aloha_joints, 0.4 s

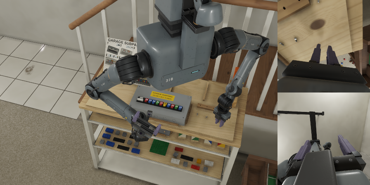R joints -43 23 -21 130 44 73 143, 240 -246 580, 38 0 92, 73 61 -30, 94. L joints -31 62 -50 109 -8 -43 4, 47 324 55, 0 0 -100, 96 29 0, 24. Torso joints 715. Base. Camera 1008 -571 1625, -65 24 -72, 38 92 -3
[-0.536, 1.080, -0.877, 1.906, -0.132, -0.746, 0.075, 0.25, -0.752, 0.395, -0.362, 2.275, 0.772, 1.266, 2.494, 1.00, 0.715, 0.000, 0.000, 0.000]

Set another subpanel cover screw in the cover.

[-0.752, 0.959, -0.972, 1.883, 0.314, -0.729, 0.116, 0.25, -0.752, 0.395, -0.363, 2.275, 0.772, 1.266, 2.494, 1.00, 0.715, 0.000, 0.000, 0.000]
